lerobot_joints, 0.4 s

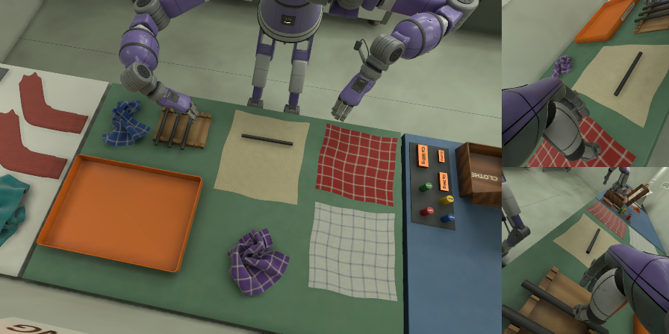R joints 82 62 -49 84 109 -86 -76, 483 -303 101, 0 0 -100, -3 100 0, 29, tips 15 25 124, 21 69 125, 4 69 125, -12 70 121. L joints 99 89 -71 140 74 -56 26, 392 234 163, 0 1 -100, -86 50 0, 45, tips 15 -17 124, 21 -77 126, 4 -77 125, -12 -78 122. Torso joints 399. Base. Camera 992 16 971, -37 -5 -93, -18 98 2
{"right_j1.pos": 81.9, "right_j2.pos": 61.8, "right_j3.pos": -49.1, "right_j4.pos": 84.1, "right_j5.pos": 108.7, "right_j6.pos": -86.3, "right_j7.pos": -75.6, "right_grip.pos": 30, "right_thumb_x.pos": 14.6, "right_thumb_y.pos": 24.9, "right_thumb_z.pos": 124.0, "right_index_x.pos": 21.1, "right_index_y.pos": 69.1, "right_index_z.pos": 125.2, "right_middle_x.pos": 4.0, "right_middle_y.pos": 68.9, "right_middle_z.pos": 125.2, "right_ring_x.pos": -12.4, "right_ring_y.pos": 69.8, "right_ring_z.pos": 121.3, "left_j1.pos": 99.1, "left_j2.pos": 89.0, "left_j3.pos": -70.9, "left_j4.pos": 140.3, "left_j5.pos": 74.0, "left_j6.pos": -56.0, "left_j7.pos": 25.7, "left_grip.pos": 47, "left_thumb_x.pos": 15.4, "left_thumb_y.pos": -16.9, "left_thumb_z.pos": 124.5, "left_index_x.pos": 20.9, "left_index_y.pos": -76.7, "left_index_z.pos": 125.6, "left_middle_x.pos": 4.1, "left_middle_y.pos": -76.9, "left_middle_z.pos": 125.3, "left_ring_x.pos": -12.4, "left_ring_y.pos": -77.7, "left_ring_z.pos": 121.7, "t1.pos": 399.2, "forward.pos": 0.0, "left.pos": 0.0, "turn_left.pos": 0.0}

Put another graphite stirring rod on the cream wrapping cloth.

{"right_j1.pos": 76.6, "right_j2.pos": 59.4, "right_j3.pos": -49.9, "right_j4.pos": 80.5, "right_j5.pos": 106.5, "right_j6.pos": -81.8, "right_j7.pos": -80.7, "right_grip.pos": 31, "right_thumb_x.pos": 14.8, "right_thumb_y.pos": 24.4, "right_thumb_z.pos": 124.1, "right_index_x.pos": 21.1, "right_index_y.pos": 69.5, "right_index_z.pos": 125.2, "right_middle_x.pos": 4.0, "right_middle_y.pos": 69.3, "right_middle_z.pos": 125.2, "right_ring_x.pos": -12.4, "right_ring_y.pos": 70.1, "right_ring_z.pos": 121.3, "left_j1.pos": 99.1, "left_j2.pos": 89.0, "left_j3.pos": -70.9, "left_j4.pos": 140.3, "left_j5.pos": 74.0, "left_j6.pos": -56.0, "left_j7.pos": 25.7, "left_grip.pos": 46, "left_thumb_x.pos": 15.3, "left_thumb_y.pos": -17.0, "left_thumb_z.pos": 124.5, "left_index_x.pos": 20.9, "left_index_y.pos": -76.0, "left_index_z.pos": 125.6, "left_middle_x.pos": 4.1, "left_middle_y.pos": -76.2, "left_middle_z.pos": 125.3, "left_ring_x.pos": -12.4, "left_ring_y.pos": -77.5, "left_ring_z.pos": 121.7, "t1.pos": 399.2, "forward.pos": 0.0, "left.pos": 0.1, "turn_left.pos": 0.0}
